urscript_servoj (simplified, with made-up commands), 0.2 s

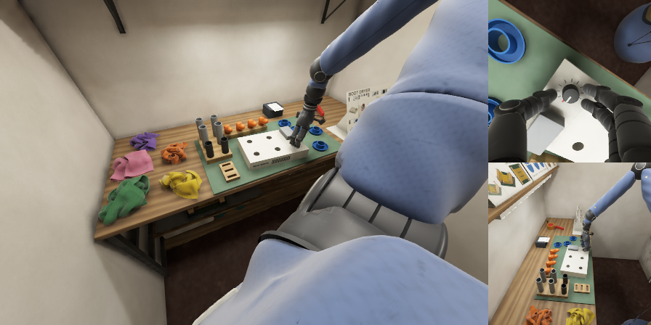R joints 0 132 -47 116 -31 24 14, 391 -776 102, 2 5 -100, -9 99 5, 44, tips 0 -34 177, 15 32 178, -15 32 178. Torso joints 609. Base. Head -46 44. Camera 110 -68 629, 50 -51 -70, -72 -70 0
servoj([0.0072, 2.3099, -0.8144, 2.0231, -0.5452, 0.4174, 0.2525])
rq_move(181)
set_thumb([0.000, -0.034, 0.177])
set_index([0.015, 0.032, 0.178])
set_middle([-0.015, 0.032, 0.178])
set_torso([0.609])
set_base([0.000, 0.000, 0.0000])
set_head([-0.8023, 0.7663])

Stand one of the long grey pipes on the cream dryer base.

servoj([0.0166, 2.3353, -0.7996, 2.0267, -0.5554, 0.4452, 0.2743])
rq_move(167)
set_thumb([0.000, -0.038, 0.176])
set_index([0.015, 0.037, 0.178])
set_middle([-0.015, 0.037, 0.178])
set_base([0.000, 0.000, -0.0003])
